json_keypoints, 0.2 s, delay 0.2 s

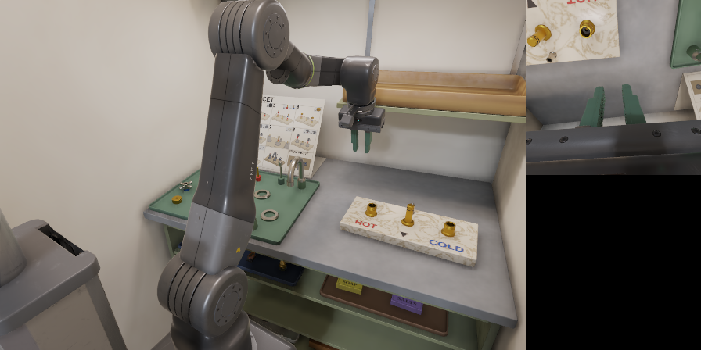R 648 -55 226, 27 1 -96, -8 100 -1, 22. Camera -201 -345 609, 70 53 -47, 58 -81 -6
{"arm": {"points": [616.3, -56.8, 341.8, 650.0, -76.2, 226.3, 646.8, -34.4, 226.0]}}

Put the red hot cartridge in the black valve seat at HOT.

{"arm": {"points": [626.5, 46.3, 346.8, 652.4, 27.5, 229.3, 649.0, 69.3, 229.3]}}
